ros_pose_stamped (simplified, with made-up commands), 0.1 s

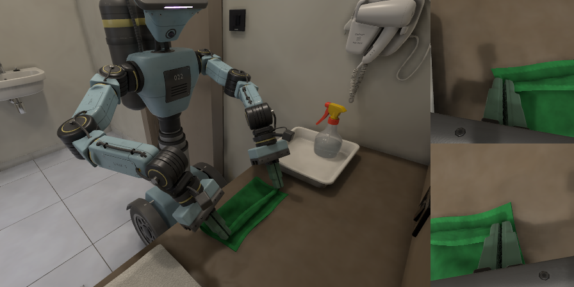R 653 -335 786, 52 27 -81, 10 -96 -26, 3. L 661 -101 789, 52 -19 -83, -34 -94 0, 2. Camera 894 -608 1239, -60 63 -50, 73 68 -3
right_pose: {position: {x: 0.6528, y: -0.3353, z: 0.7861}, orientation: {x: -0.952, y: -0.013, z: -0.273, w: 0.140}}
right_gripper: {position: 0.0027}
left_pose: {position: {x: 0.6610, y: -0.1008, z: 0.7892}, orientation: {x: 0.942, y: -0.167, z: 0.285, w: 0.050}}
left_gripper: {position: 0.0024}

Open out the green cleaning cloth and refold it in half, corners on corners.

right_pose: {position: {x: 0.6527, y: -0.3361, z: 0.7862}, orientation: {x: -0.953, y: -0.012, z: -0.268, w: 0.141}}
right_gripper: {position: 0.0277}
left_pose: {position: {x: 0.6610, y: -0.0998, z: 0.7889}, orientation: {x: 0.941, y: -0.167, z: 0.290, w: 0.050}}
left_gripper: {position: 0.0275}
